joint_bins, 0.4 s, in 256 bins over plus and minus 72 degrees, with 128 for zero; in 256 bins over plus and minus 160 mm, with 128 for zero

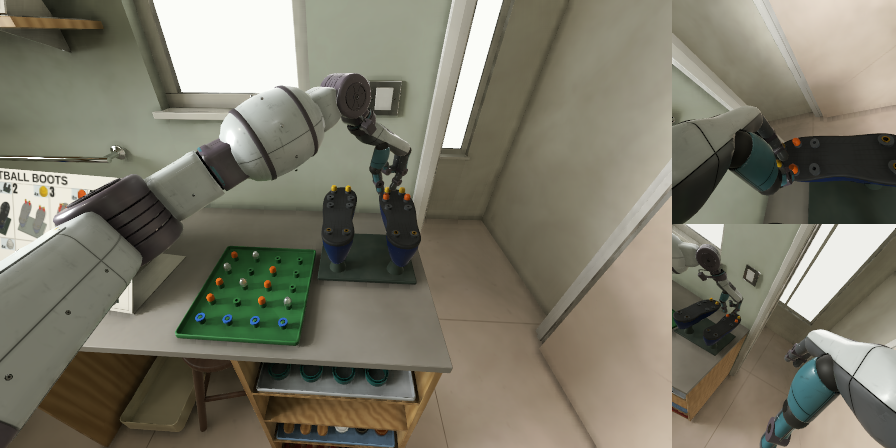R joints 105 82 -17 124 -84 109 -142, 470 -433 469, 0 0 -100, 100 0 0, 119, tips 21 -14 152, 30 130 154, 6 130 155. L joints 112 19 -66 76 81 -71 -9, 865 -96 192, 0 -1 -100, -48 88 -1, 6, tips 21 -40 153, 24 -77 155, 9 -55 90. Torso joints 368. Base. Head 3 36. Camera 245 4 513, 81 4 -59, 5 -100 0

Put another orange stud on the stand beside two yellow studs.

128 127 128 128 128 128 128 255 128 128 128 128 128 128 128 128 128 128 139 130 140 132 125 130 32 128 128 128 128 128 128 128 128 128 128 128 128 128 128 128
